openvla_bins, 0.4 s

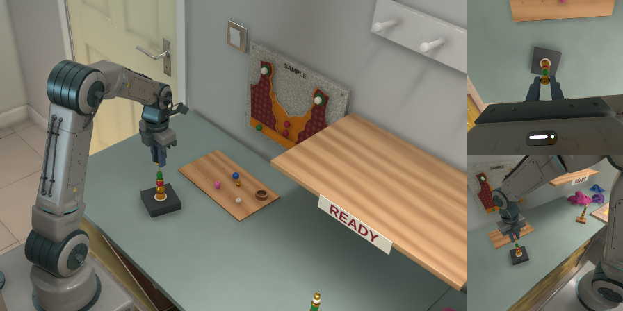R -214 13 1684, -4 78 63, 69 48 -55, 19. Base. Camera 2101, 4 -78 -62

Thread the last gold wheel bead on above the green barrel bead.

128 133 132 128 128 128 0 128 128 128
